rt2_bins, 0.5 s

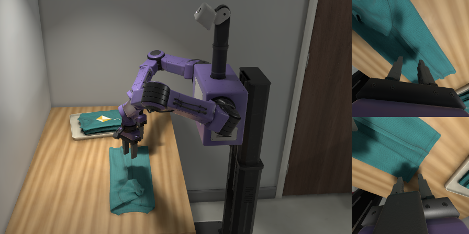R 396 -142 89, 0 0 -100, 67 -74 1, 40. L 429 23 92, 0 1 -100, 66 -75 -1, 40. Base. Camera 417 1572 1069, -11 -88 -46, -99 11 3

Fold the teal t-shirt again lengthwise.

0 117 128 117 128 128 64 146 154 74 116 127 127 65 145 128 128 128
